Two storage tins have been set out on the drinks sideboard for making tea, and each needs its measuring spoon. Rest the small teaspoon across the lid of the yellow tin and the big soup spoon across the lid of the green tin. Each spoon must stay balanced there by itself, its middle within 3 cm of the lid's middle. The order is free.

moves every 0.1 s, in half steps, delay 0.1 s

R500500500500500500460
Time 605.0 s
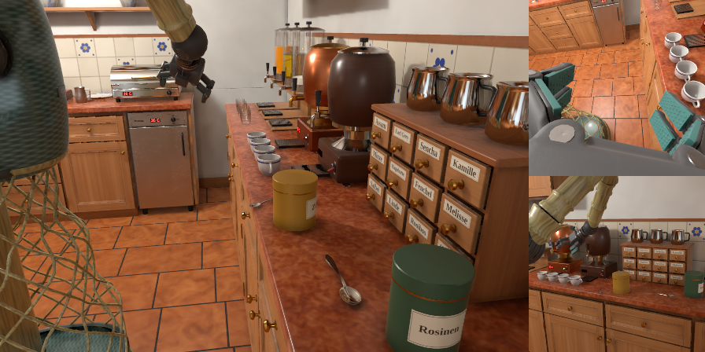C520 R447538545477557579593538499112e418421424

R511512496499506497460
R527532489498514495460
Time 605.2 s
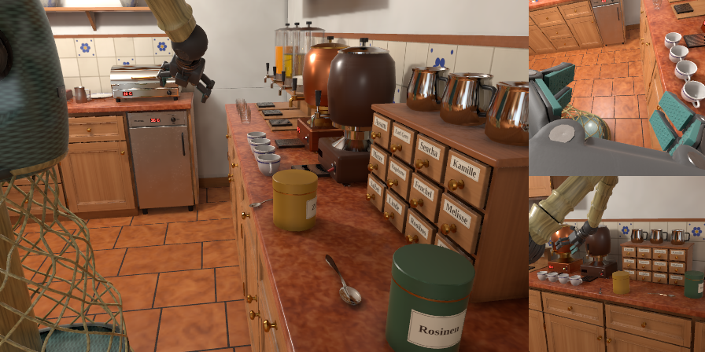C520 R447539545479558579593537497099e419422423

R544556481498522490460
R560572475495530487460
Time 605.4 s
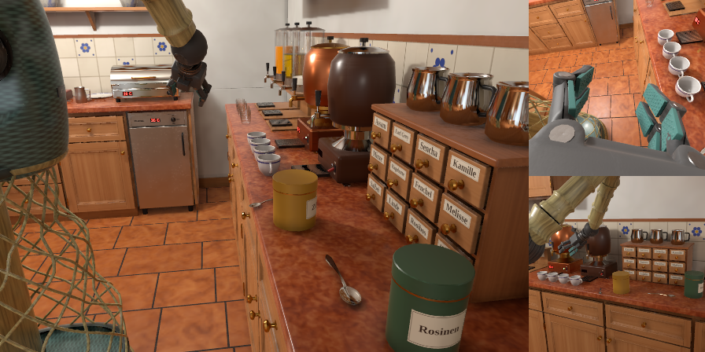C520 R452545543487559580593534490072e421427420

R568580472496534485500
R570582473496534485500
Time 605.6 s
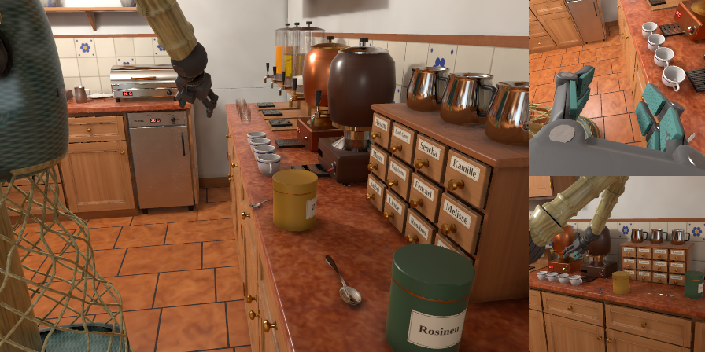C520 R459553540500561580593529478072e425436413

R568580472496534485500
R565576473494534484500
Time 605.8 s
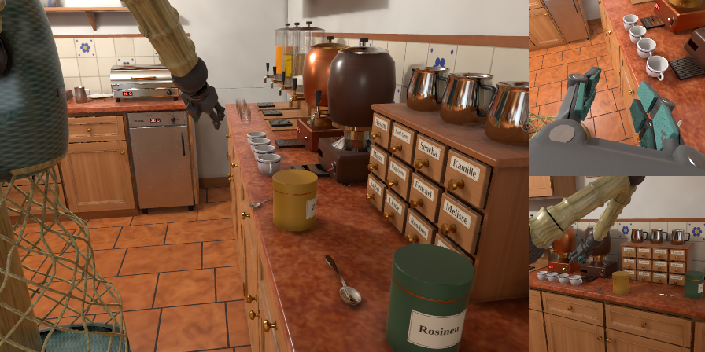C520 R467562537512562578591524467036e429450404

R564576472494534484500e520646428
R565578473496534485500e518634447
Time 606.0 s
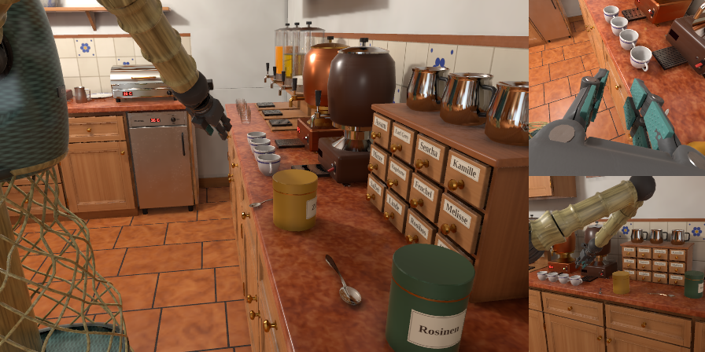C520 R473571534525563574588518455036e432465397

R567578474496534485500e519618469
R569580475496534485500e520606485
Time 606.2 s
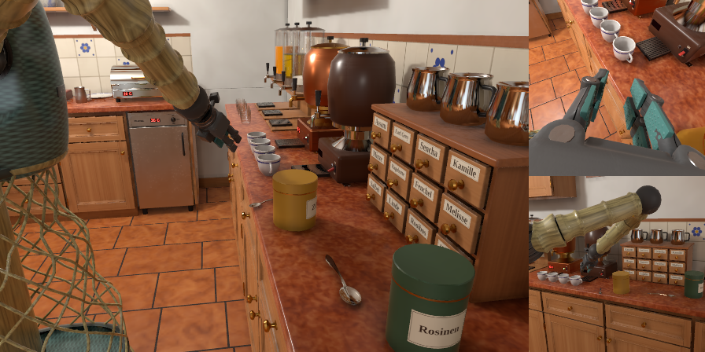C520 R480580531537562569582513445036e434478394

R568582477497536483500e522608495
R567584479497536483500e522610499
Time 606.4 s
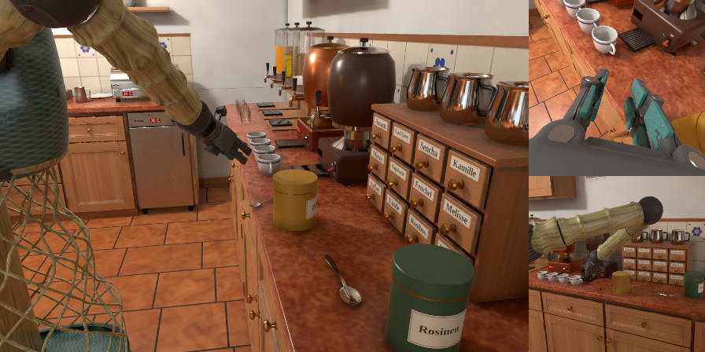C520 R488589528548561563575507435036e436489394

R565580479496532485500e521602507
R556572484498524490500e516586512
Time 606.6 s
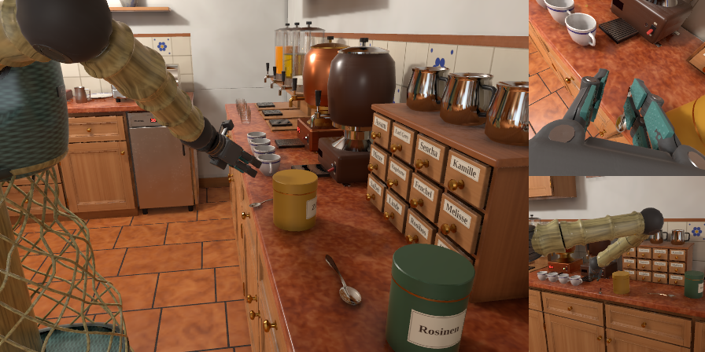C520 R495597526558559555567503426036e439499394

R544560492499516493500e514564513
R529542498e512540512
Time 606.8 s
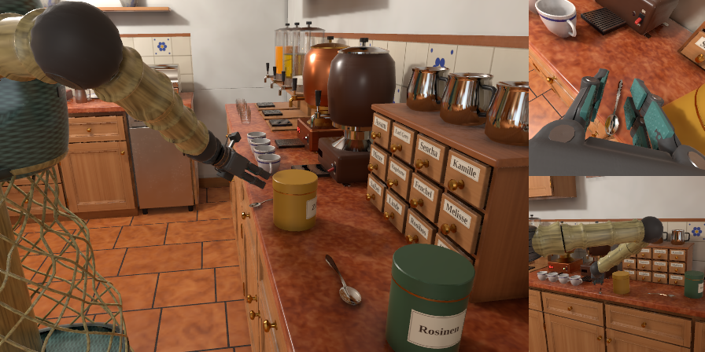C520 R500604524563558551563501422036e440506396

R517526501e508522511
hold
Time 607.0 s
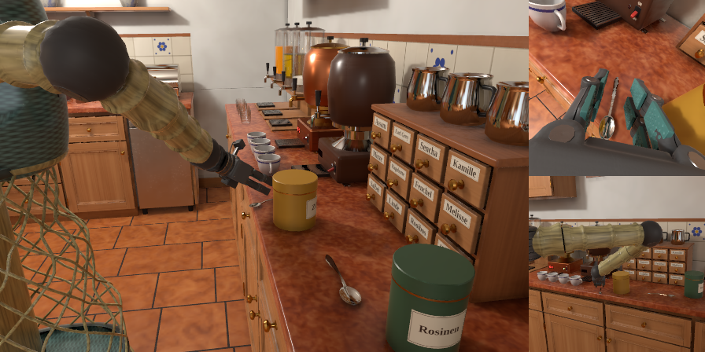C520 R502607524564558551562500422036e441509397

hold
hold
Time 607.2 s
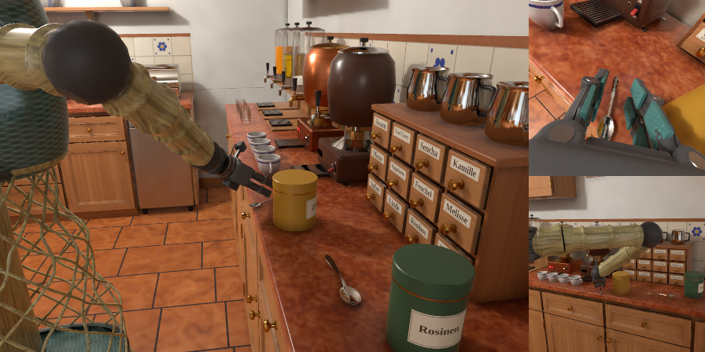C520 R502608524564558551562500422036e441509397

R499500502
hold
hold
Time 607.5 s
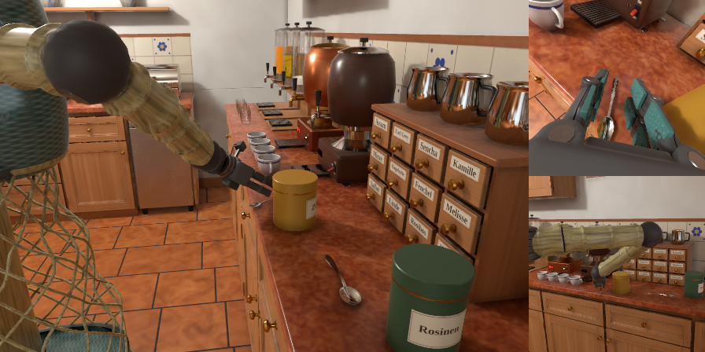C520 R502608525564558551562500422036e441509397

hold
R499498502
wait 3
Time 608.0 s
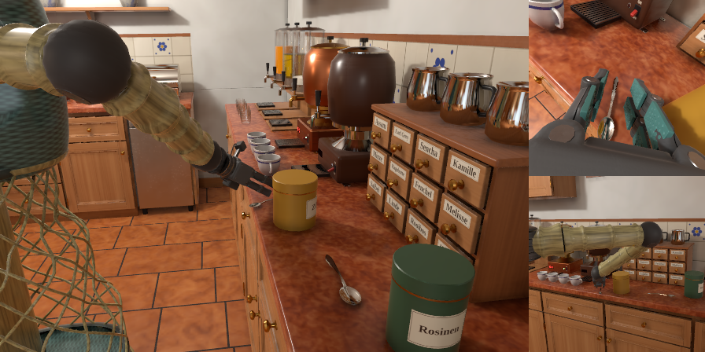C520 R502608525564558551562500422036e441509397

R501502503
R503506504
R504508502
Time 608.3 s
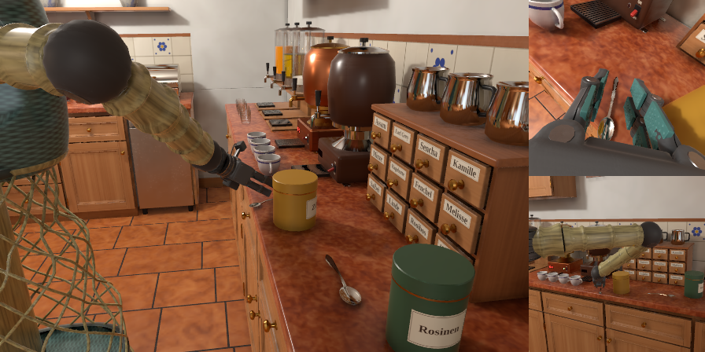C520 R502608525564558551562500422036e441510398

R504510502
R504510502
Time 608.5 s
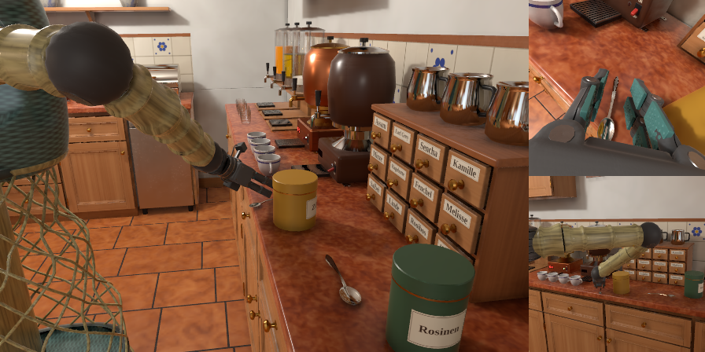C520 R503609525564558551562500422036e442510398

R503510504
R503510504
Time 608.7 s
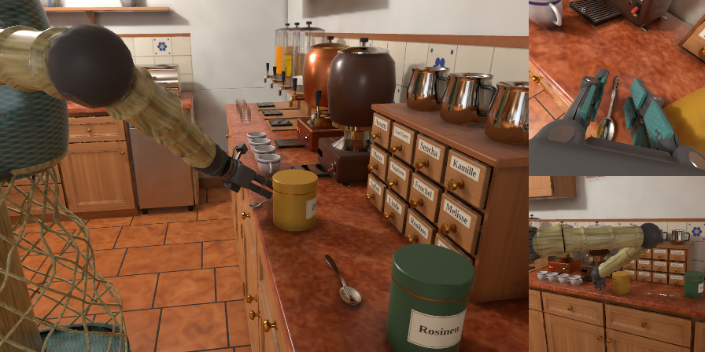C520 R503610525564558551562500422036e442511398

R503510504
R504510502
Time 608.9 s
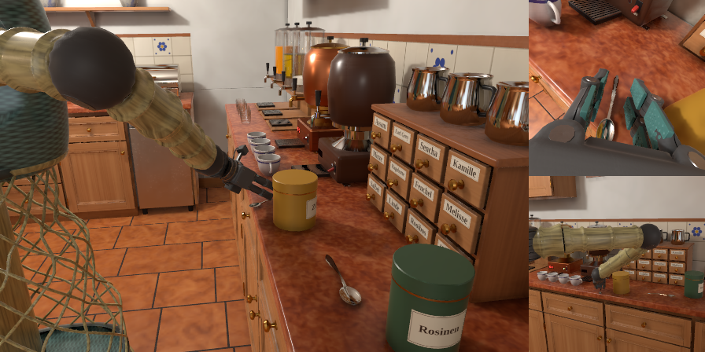C520 R503612525564558551562500422036e442512399

R502510501
R501510503
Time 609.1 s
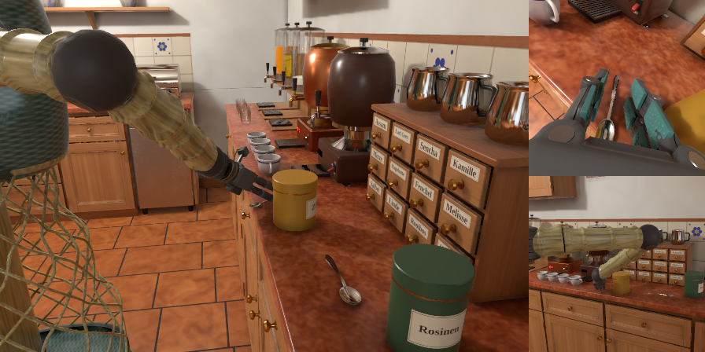C520 R504613525564558551562500422036e442513399

R499512502
R500512500
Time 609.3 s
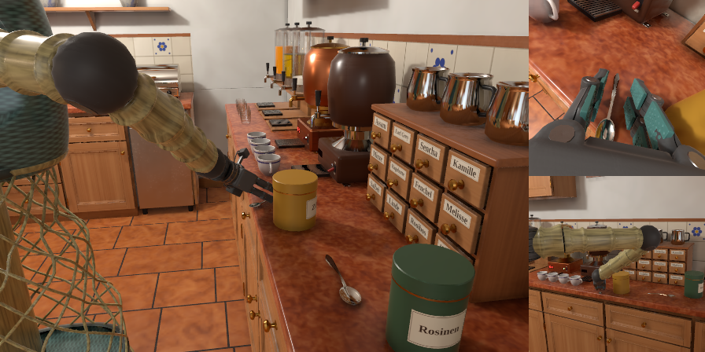C520 R504614526564558551562500422036e443514400

R500512500
R500510500
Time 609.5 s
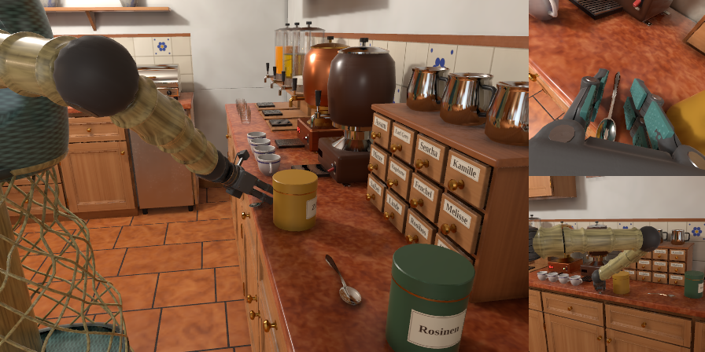C520 R504615526564558551562500422036e443515400

R500500500
hold
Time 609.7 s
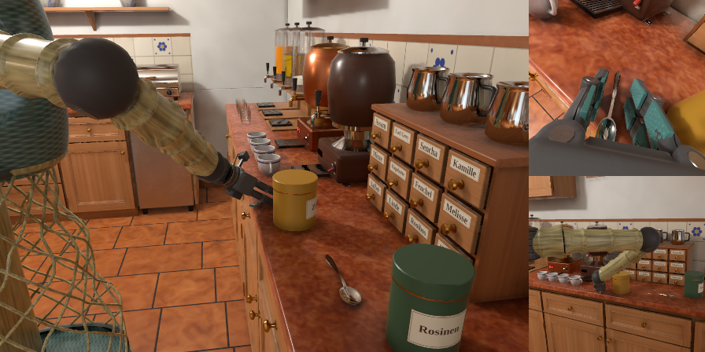C520 R504615526564557551562500422036e443515400

hold
R499500502
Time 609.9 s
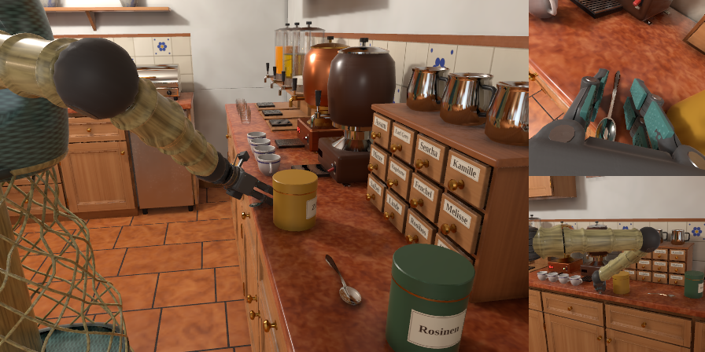C520 R504615526564558551562500422035e443515400

hold
hold
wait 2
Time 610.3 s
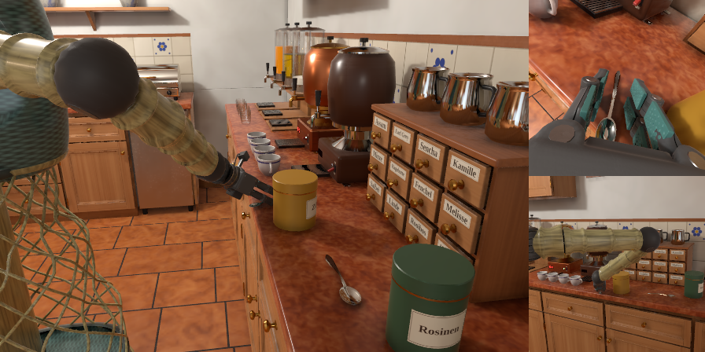C520 R504615526564558551562500422036e443515400

R500498500500500500464
hold
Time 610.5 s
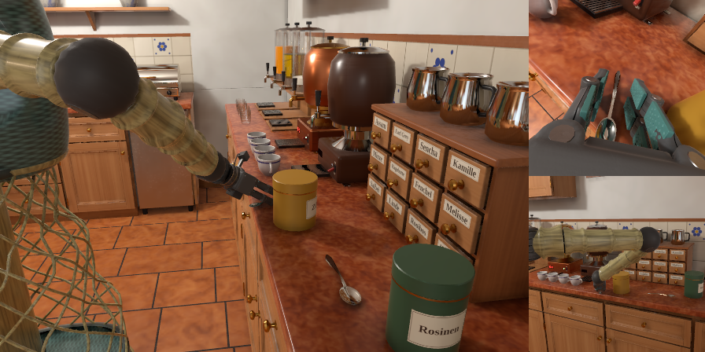C520 R504615526564558551562500422031e443515400

hold
R499500502
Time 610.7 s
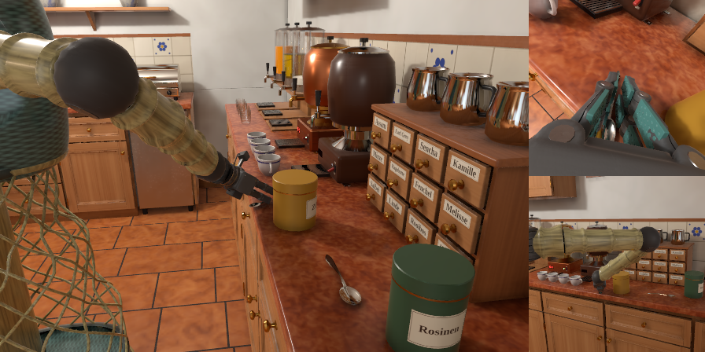C520 R504615526564558551562500422004e443515400

hold
hold
R503482495
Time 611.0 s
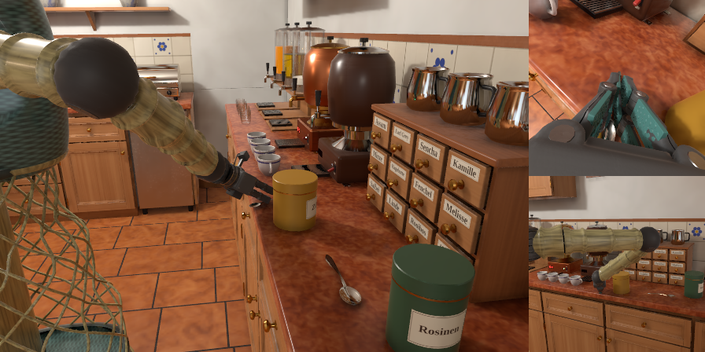C520 R504615526564558551562500422004e443515400

R505460489500502500500
R508434484500508500500
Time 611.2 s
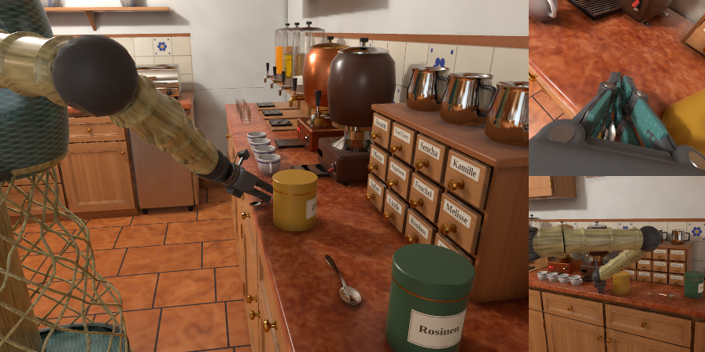C520 R505611524564557550562500421004e442512398

R510418483500516500500
R512414484500524500500
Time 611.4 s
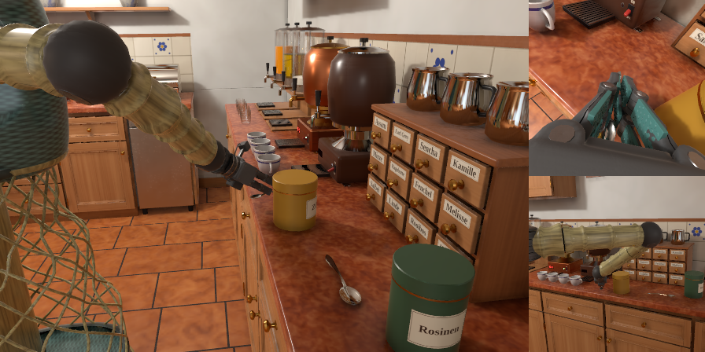C520 R506603522567557547557500418004e441506397

R509416485500532500500
R512418484498536499500
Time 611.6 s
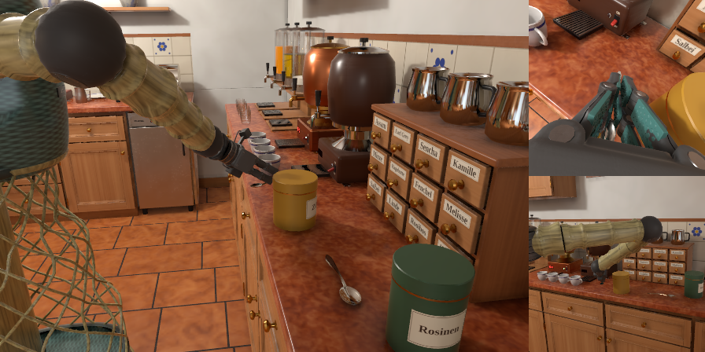C520 R507594520572557539548501412004e440501397

R515420478498536499500
R522428468500536500500
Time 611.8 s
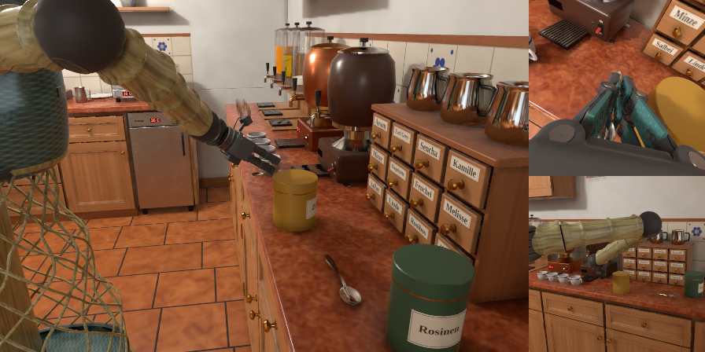C520 R508585518576557529536500407004e440496397

R530436454500538500500
R538452443500538500500
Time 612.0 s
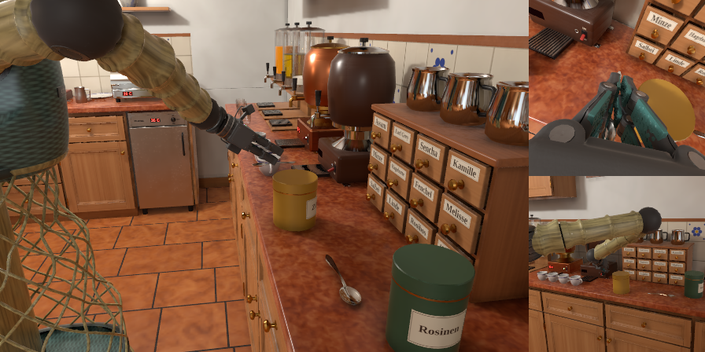C520 R511578513580557519523500403004e440492397

R541468435500538500500
R543490432500536500500
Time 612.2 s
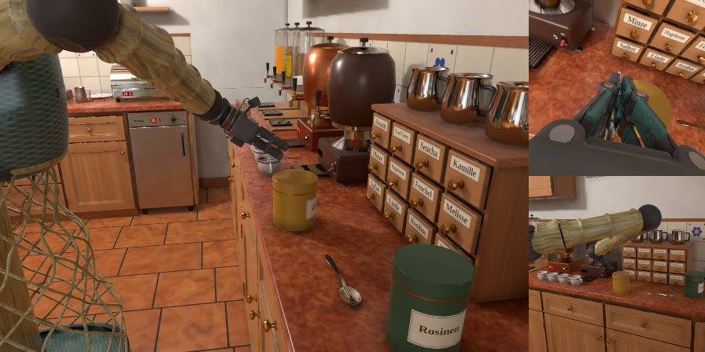C520 R515574506581557508510501400004e439490397

R542510434498534499500
R533530447498522499500
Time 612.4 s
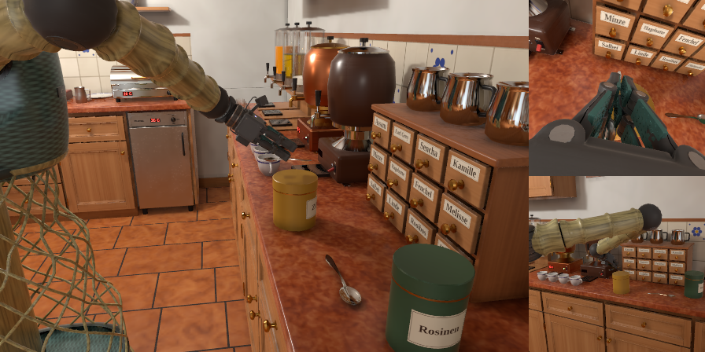C520 R520575499582558498497500400004e439491397

R522540466
R510534483
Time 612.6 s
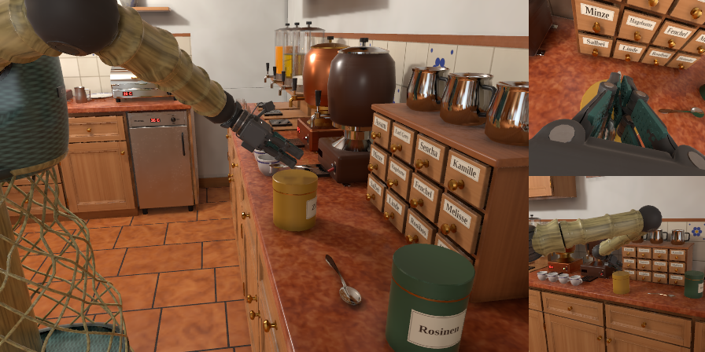C520 R523579495582557495494500400004e439493396

R503522495
hold
